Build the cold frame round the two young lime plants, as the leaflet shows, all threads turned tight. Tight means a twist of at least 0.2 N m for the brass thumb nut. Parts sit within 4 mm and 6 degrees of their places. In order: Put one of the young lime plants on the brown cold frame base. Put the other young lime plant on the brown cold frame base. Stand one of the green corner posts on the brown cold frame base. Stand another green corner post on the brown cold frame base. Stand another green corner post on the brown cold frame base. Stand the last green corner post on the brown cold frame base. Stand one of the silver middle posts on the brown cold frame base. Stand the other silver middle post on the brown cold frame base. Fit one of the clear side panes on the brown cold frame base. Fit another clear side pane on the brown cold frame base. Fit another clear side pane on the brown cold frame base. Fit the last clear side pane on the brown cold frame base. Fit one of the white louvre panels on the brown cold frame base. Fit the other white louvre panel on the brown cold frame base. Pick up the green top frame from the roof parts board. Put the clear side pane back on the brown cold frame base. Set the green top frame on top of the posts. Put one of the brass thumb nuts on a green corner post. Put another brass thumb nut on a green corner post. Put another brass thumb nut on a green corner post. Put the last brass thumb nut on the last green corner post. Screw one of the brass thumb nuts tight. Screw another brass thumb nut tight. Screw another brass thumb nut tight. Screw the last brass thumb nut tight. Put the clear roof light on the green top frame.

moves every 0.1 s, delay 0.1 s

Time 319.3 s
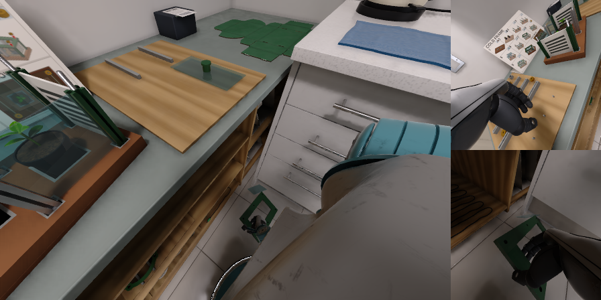C554 R533720283464593489552530580032t517523624i524571625m507569625e572606265 L390527176500600500549500413020t515470624i524435625m507435625e436524111 E453554

R506496501499494498500e509497501
R505497501499494499500
hold
R501499500
R500499500
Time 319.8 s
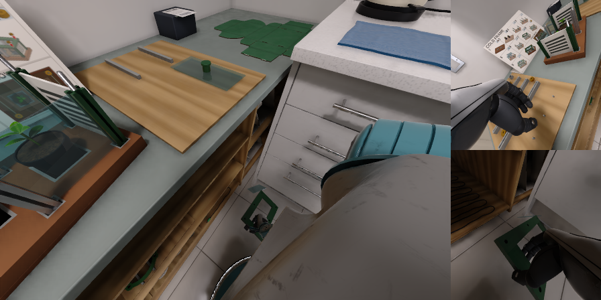C554 R535718283467593485546530583032t517523624i524571625m507569625e576604266 L390527176500600500549500413020t515470624i524435625m507435625e436524111 E453554

hold
hold
Rt499526492
hold
hold
hold
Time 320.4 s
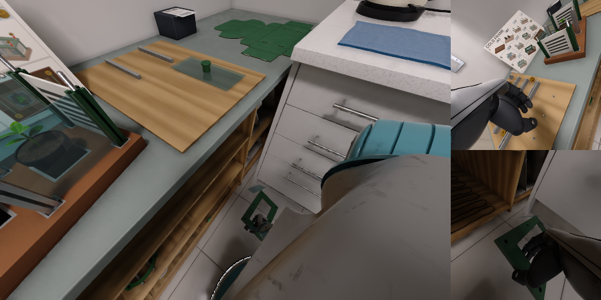C554 R535718283467593485546530583032t517523624i524571625m507569625e576604266 L390527176500600500549500413020t515470624i524435625m507435625e436524111 E453554

hold
R506499500500497500500
R513497499500495501500
R517496500499494502500
R516496501499494503500
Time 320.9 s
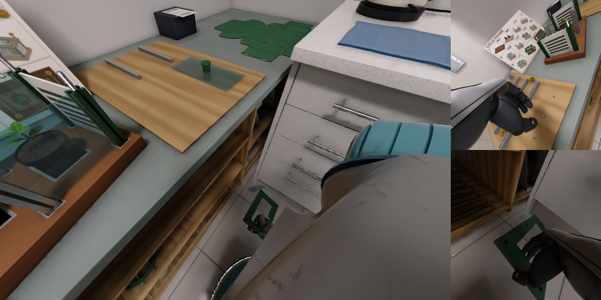C554 R538718283467593483543531585032t516523624i524571625m507569625e578603266 L390527176500600500549500413020t515470624i524435625m507435625e436524111 E453554

R516497501499495503500
R516497502499496503500e513493497
R515496502499496503500e512493495
R514496503499497503500e511493497
R509498502499498502500e506496500
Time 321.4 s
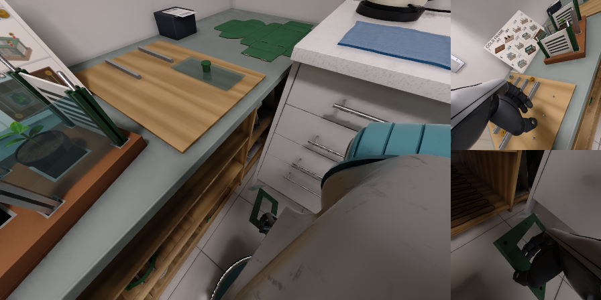C554 R547716283463590478533535588031t514524624i524571625m507569625e586600266 L390527176500600500549500413020t515470624i524435625m507435625e436524111 E453554

Re502499500
hold
hold
hold
R505499502499499501500
R510499503499497502500e506496499
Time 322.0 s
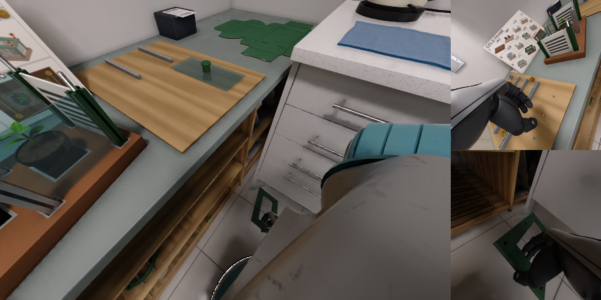C554 R548715284462590477532536588031t514524624i524571625m507570625e587599266 L390527176500600500549500413020t515470624i524435625m507435625e436524111 E453554

R513498504499496502500e507496497
R512498503498497502500e506496497
R511499504499497502500t504525492
R510500503499497501500
R509500503499498501500
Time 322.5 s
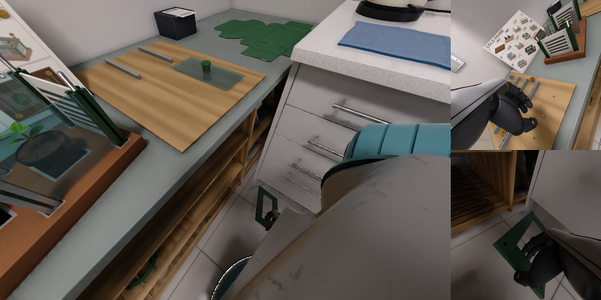C554 R553714285460588474527538588031t513524624i524570625m507570625e590597264 L390527176500600500549500413020t515470624i524435625m507435625e436524111 E453554

R508500505499499501500
R507500504499499501500e501500497
R506500505499498501500t506526492e501500498
R505500504e501500501
R505500505499499500500e501499504
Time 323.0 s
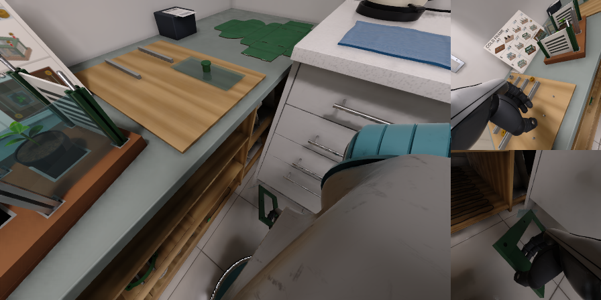C554 R558714287459587471522540589031t512524624i524570625m507570625e591596264 L390527176500600500549500413020t515470624i524435625m507435625e436524111 E453554

R504500505499499500500e501499505
R503499504499499500500e502499506
R501499503e501499504
R500499502500500500500e500500501
Re500500499
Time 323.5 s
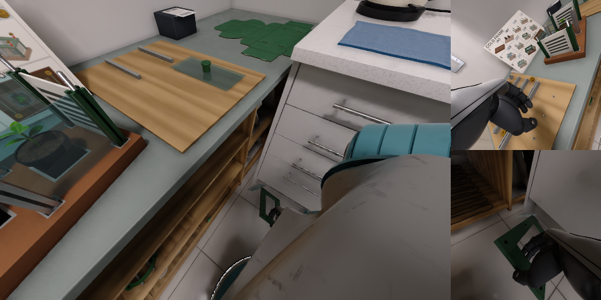C554 R559714289459586468521542588032t516524624i524572626m507570626e592596266 L390527176500600500549500413020t515470624i524435625m507435625e436524111 E453554

hold
hold
R503501498501496498500
R506502496501492496500
R508503496502490495500e502499506
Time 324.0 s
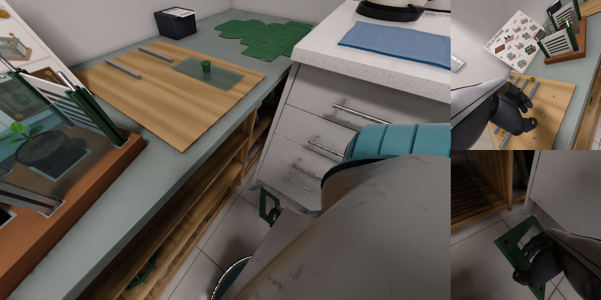C554 R560715289460586467519542588032t516524624i524572626m507570626e592596267 L390527176500600500549500413020t515470624i524435625m507435625e436524111 E453554

R508502497502490494500t502524493i498485496m499488495e502499506
R508502497502491494500e501499505
R508502496502491495500e500500505
R508503496502490495500e500500504
R508503498502490495500
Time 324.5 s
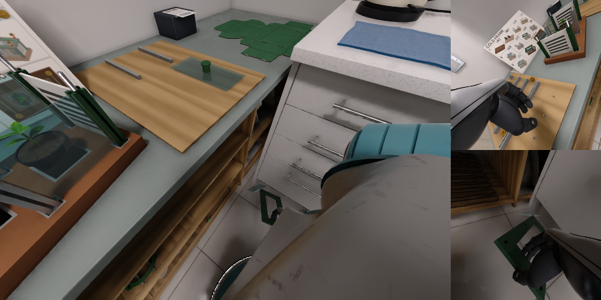C554 R565716287475590464508539592032t516524624i523572626m507570625e592595270 L390527176500600500549500413020t515470624i524435625m507435625e436524111 E453554

R508503498502490495500
R509504498502490494500
R510504498503490494500
R510504498503490494500
R510504498503490495500
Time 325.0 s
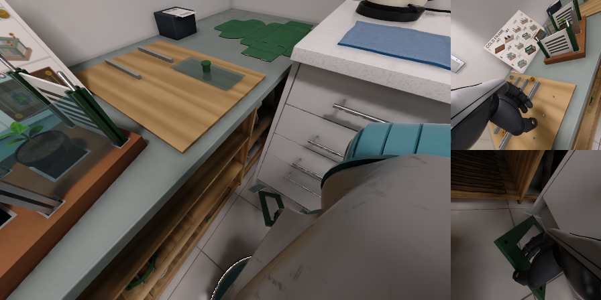C554 R570719285491593464494536593032t516524624i523572626m507570625e591596271 L390527176500600500549500413020t515470624i524435625m507435625e436524111 E453554

R509504499503490495500
R508504499503490495500
R506504499503491495500
R505503499503493496500
R503502499502494497500
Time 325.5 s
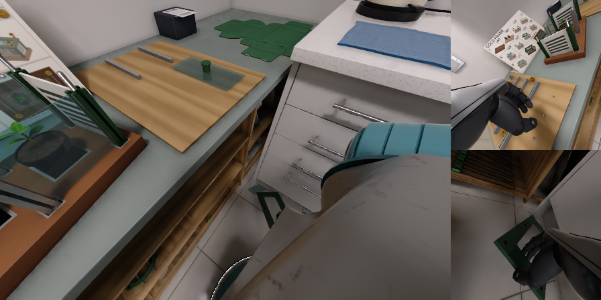C554 R575721285506594467481533592032t515524624i523571626m507570625e589597271 L390527176500600500549500413020t515470624i524435625m507435625e436524111 E453554

R501501499
R500500500501499499500
hold
hold
hold
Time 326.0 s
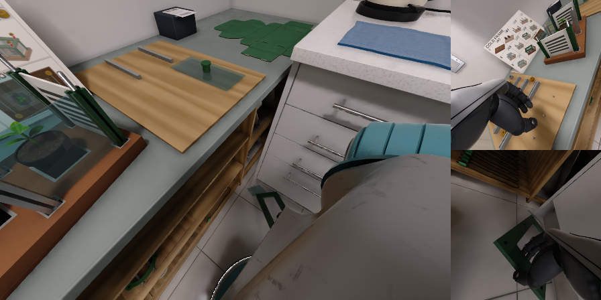C554 R576722284511594469477533592032t515524624i523571626m507570625e588598270 L390527176500600500549500413020t515470624i524435625m507435625e436524111 E453554

R494499502501498499500
R490500503501497498500
R488500504502496498500
R490500503501496498500
R490500504501497499500
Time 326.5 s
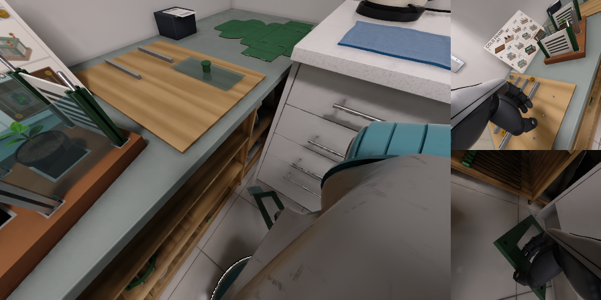C554 R573722285514594470474532591032t515524624i523571626m507570625e587599272 L390527176500600500549500413020t515470624i524435625m507435625e436524111 E453554

R490501504501497499500
R491501503501498499500
R492502504501498499500
R493502504e494503507
R493503505e493503506
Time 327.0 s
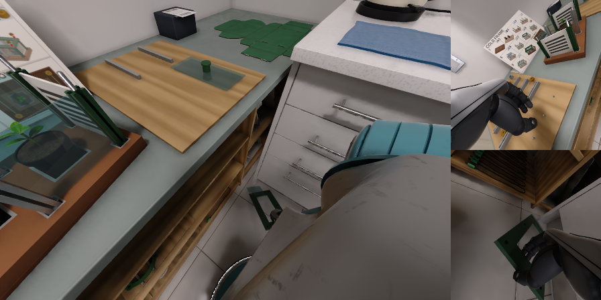C554 R569723287517594471471533590032t515524624i523571626m507570625e585600275 L390527176500600500549500413020t515470624i524435625m507435625e436524111 E453554

R494503506
R494504504
R494504504
R495504504500499500500
R495505504
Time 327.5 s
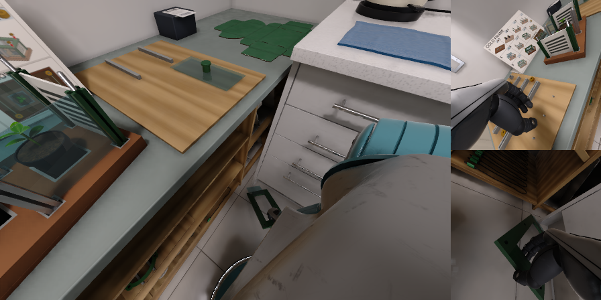C554 R566725289518594471470533590032t515524624i523571626m507570625e580602277 L390527176500600500549500413020t515470624i524435625m507435625e436524111 E453554

R496505503
hold
R499500501
hold
hold
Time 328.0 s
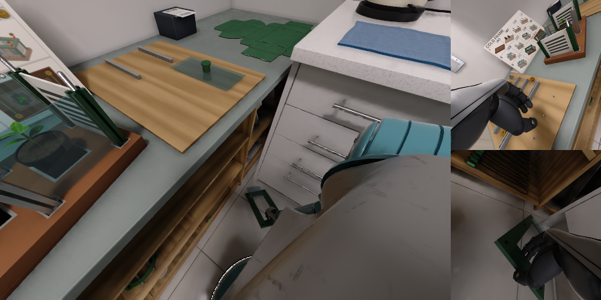C554 R564727291518594471470534589032t515524624i524571626m507570626e577604277 L390527176500600500549500413020t515470624i524435625m507435625e436524111 E453554

hold
hold
R498502504501501499500
R496505508501501498500
R495505509501501498500
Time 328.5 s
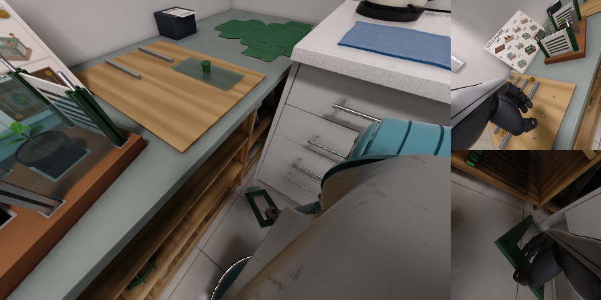C554 R564728291519594471470534589032t515524624i524571626m507570626e576604277 L390527176500600500549500413020t515470624i524435625m507435625e436524111 E453554

R496504507
R497503506501500499500
R498503506
R499502505501500499500
R499501504500500499500
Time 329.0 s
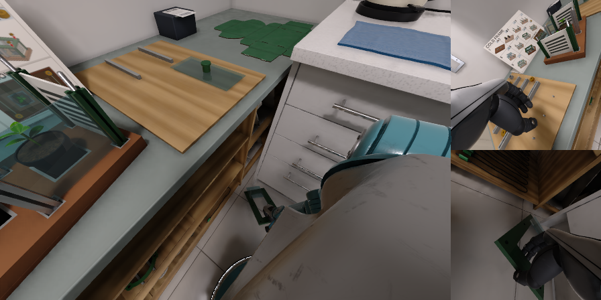C554 R562730295521593471472534590032t515524624i524571626m507570626e569606278 L390527176500600500549500413020t515470624i524435625m507435625e436524111 E453554

R499501504
R500500503
R500499502499501501500
R500498501497502502500
R500499501494503503500
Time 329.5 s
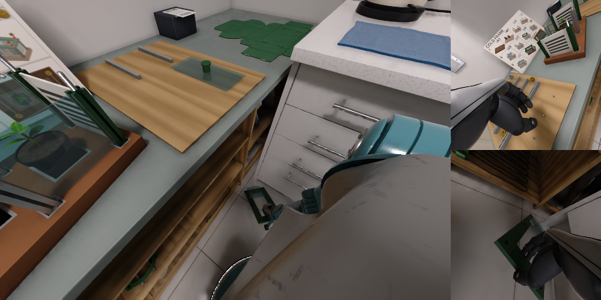C554 R562731297521593469472536589031t515524624i524571626m507570625e567607280 L390527176500600500549500413020t515470624i524435625m507435625e436524111 E453554

R500499502493503502500
R500499502
hold
R500500500500500501500
hold
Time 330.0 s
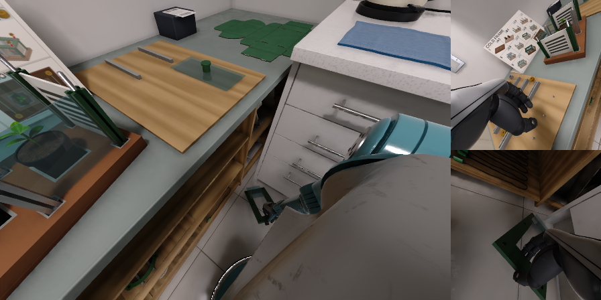C554 R562730297517591461474542587031t515524624i523571625m507570625e567606284 L390527176500600500549500413020t515470624i524435625m507435625e436524111 E453554

hold
hold
R500501499496501501500
R501501500493502502500
R502500501492503502500
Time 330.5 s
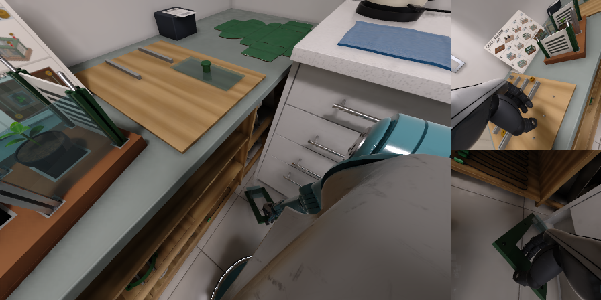C554 R562731297516590459474544586031t515524624i523571625m507570625e566606284 L390527176500600500549500413020t515470624i524435625m507435625e436524111 E453554

R501499502493503502500
R500499503495502502500
R500499502496501502500
Rt504527492i499488497m499491497
hold
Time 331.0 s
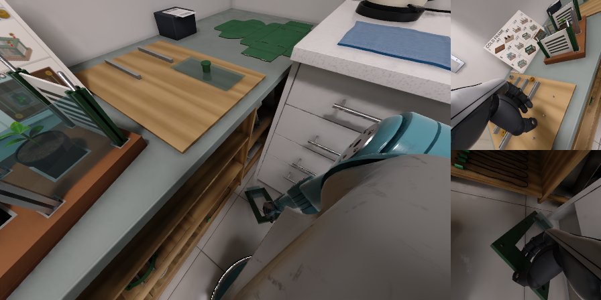C554 R562730297511586450475551582031t515522625i523569625m506568624e558607286 L390527176500600500549500413020t515470624i524435625m507435625e436524111 E453554

hold
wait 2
R501501497501501500500e505500500
R501501497504501501500e514498500
R500499497505501501500
R500497499505501501500
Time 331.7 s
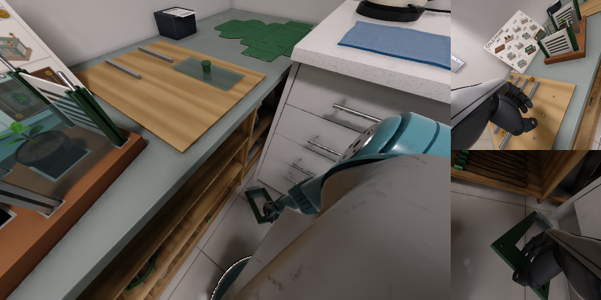C554 R562730297509587452475549584031t515523625i524570625m506568624e561607286 L390527176500600500549500413020t515470624i524435625m507435625e436524111 E453554

R500497501505500501500
R501497501504500501500
R500498498504500501500
R500498497504500501500
R499498495505500502500
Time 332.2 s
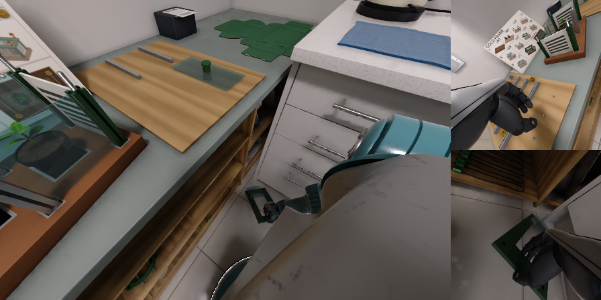C554 R562729297508590458475543587031t515523624i524570625m506569625e570606281 L390527176500600500549500413020t515470624i524435625m507435625e436524111 E453554

R501498495507500502500
R501498494507500502500t502525492i498486496m500489496
R503498494507500501500
R502499495507500501500
R503499494506501501500
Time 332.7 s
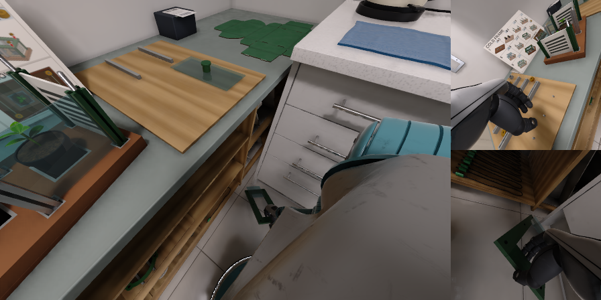C554 R562729294506595468474533591031t515525624i523571625m506570625e571606270 L390527176500600500549500413020t515470624i524435625m507435625e436524111 E453554

R502499495506501501500
R502499494507500501500e486503483
R501499494507500501500e485503487
R501499494506500501500e488503492
R501499497506500501500e491502497
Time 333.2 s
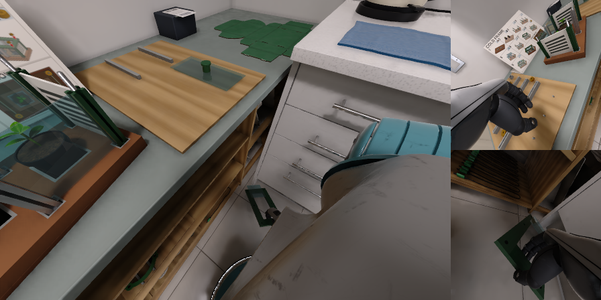C554 R563729291504597477474523594031t515525624i523572625m506571625e565608263 L390527176500600500549500413020t515470624i524435625m507435625e436524111 E453554

R501500496505500501500
R501500497505500501500
R500499497505501501500
R500499498505500501500e497502505
R500499498504500501500
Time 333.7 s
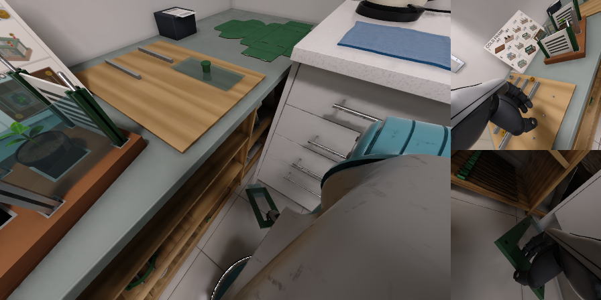C554 R563729289502599485474515595031t515525624i523572625m506571626e561609264 L390527176500600500549500413020t515470624i524435625m507435625e436524111 E453554

R500499498504500501500
R499498498e499500514
R499499500502500500500e499500510
hold
hold
